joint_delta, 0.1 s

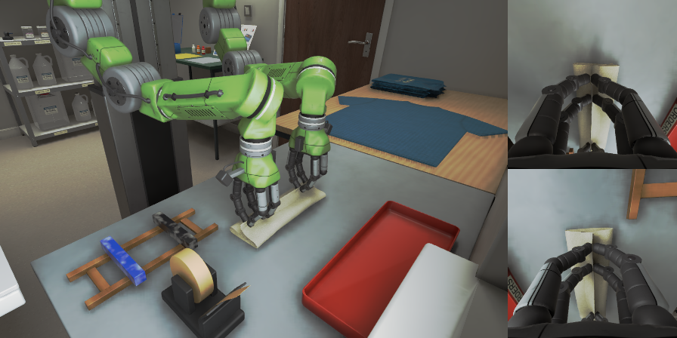R joints -14 -3 43 61 136 126 -30, 504 -91 39, 0 0 -100, -100 0 0, 0, tips 19 -6 147, 18 8 147, -18 7 147, -18 -7 147. L joints -14 -4 44 61 136 126 -30, 502 93 39, 0 0 -100, 100 1 0, 0, tips 19 4 148, 18 -10 148, -18 -7 148, -18 7 148. Torso joints 755. Base. Camera 849 -459 425, -60 64 -48, 72 69 1

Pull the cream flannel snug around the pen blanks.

R500500502500498503498500t500507493i500486490m500486489r500514489 L500500502500498503498500t500508497i500502494m500501493r500499494 B500500500
